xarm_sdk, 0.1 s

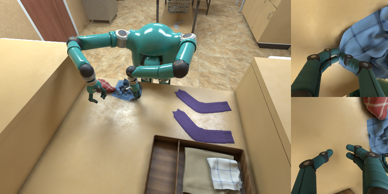R 485 -277 136, 0 0 -100, -87 49 0, 33, tips 0 -25 145, 12 25 147, -12 25 146. L 339 -84 30, 1 1 -100, -71 -70 -2, 0, tips 0 7 143, 12 -9 145, -12 -9 145. Base. Camera 1015 179 878, -62 -17 -77, -21 98 -5
right.set_servo_cartesian([484.8, -277.3, 136.4, 179.8, 0.1, -119.4])
right.set_gripper_position(222)
right.move_thumb(0.0, -25.3, 145.4)
right.move_index(11.5, 24.7, 146.5)
right.move_middle(-11.5, 24.7, 146.4)
left.set_servo_cartesian([338.7, -84.0, 30.1, -179.0, -0.1, -45.4])
left.set_gripper_position(0)
left.move_thumb(0.0, 7.3, 142.7)
left.move_index(11.5, -8.6, 144.6)
left.move_middle(-11.5, -8.7, 144.6)
base.move(0.0, 0.0, 0.0)

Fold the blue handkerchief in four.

right.set_servo_cartesian([484.9, -277.4, 135.6, 179.7, 0.0, -119.4])
right.set_gripper_position(220)
right.move_thumb(0.0, -25.6, 145.4)
right.move_index(11.5, 24.0, 146.1)
right.move_middle(-11.5, 24.0, 146.0)
left.set_servo_cartesian([346.7, -69.1, 35.0, -179.6, 0.1, -45.2])
left.move_thumb(0.0, -9.3, 134.1)
left.move_index(11.5, 3.8, 139.1)
left.move_middle(-11.5, 3.9, 139.0)
base.move(-0.1, 0.1, 0.0)
